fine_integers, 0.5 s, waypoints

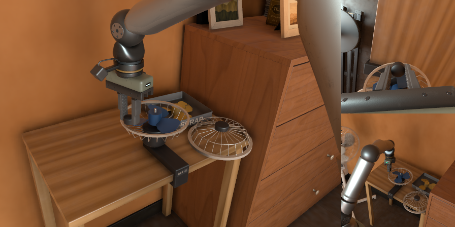R 589 75 148, 0 0 -100, 94 33 0, 28. Camera 34 387 521, 68 -54 -49, -60 -80 6
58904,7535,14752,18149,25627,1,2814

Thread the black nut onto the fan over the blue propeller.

60760,-668,16656,10489,29615,15,33
